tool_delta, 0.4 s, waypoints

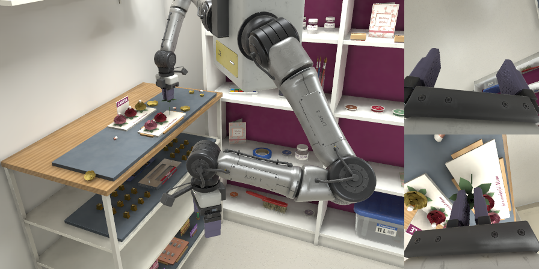R -177 624 1648, 0 100 1, 78 0 -62, 12. L -12 630 781, 0 100 0, -27 0 96, 94. Base. Camera 742, -2 45 89, 100 4 0

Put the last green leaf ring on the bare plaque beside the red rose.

R500500534499500500498 L500500500 B500500500
